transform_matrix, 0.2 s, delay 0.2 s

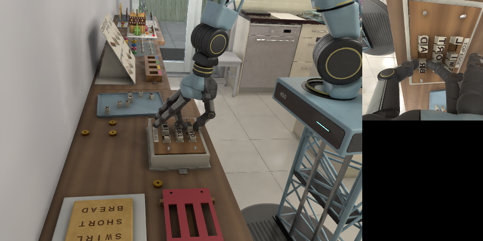R 479 -77 76, 12 -1 -99, 99 -10 12, 18, tips 0 -22 175, 30 114 166, 0 19 177, -30 106 171. Base. Camera 728 715 545, -23 -84 -48, -97 23 7
matrix: 0.100 0.988 0.115 0.479 0.995 -0.099 -0.012 -0.077 0.000 0.116 -0.993 0.076; gripper: 0.018; thumb: 0.000 -0.022 0.175; index: 0.030 0.114 0.166; middle: 0.000 0.019 0.177; ring: -0.030 0.106 0.171
base: 0.000 0.000 0.000

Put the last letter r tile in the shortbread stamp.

matrix: 0.131 0.985 0.115 0.483 0.991 -0.130 -0.015 -0.083 0.000 0.116 -0.993 0.097; gripper: 0.024; thumb: 0.000 -0.024 0.176; index: 0.030 0.120 0.161; middle: 0.000 0.022 0.178; ring: -0.030 0.116 0.164
